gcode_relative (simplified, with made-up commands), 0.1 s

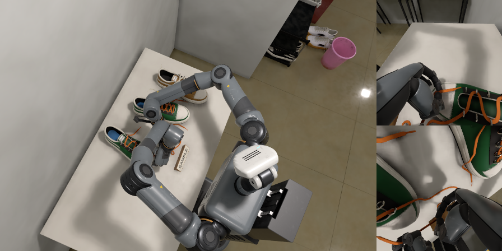R 401 -73 76, -58 70 -42, -19 -62 -76, 0, tips 17 39 108, 24 50 110, 6 45 63, -14 43 56. L 428 0 77, 54 1 -84, 54 -77 34, 0, tips 17 -39 107, 24 -51 109, 6 -45 63, -14 -43 56. Base. Camera 238 274 1452, 8 -35 -93, -86 -50 11

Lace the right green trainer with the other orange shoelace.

T1 G91 G1 X0.5 Y0.6 Z-0.2
T2 G91 G1 X0.5 Y1.3 Z-0.4 A0.8 B-1.0 C-3.3 S0.0
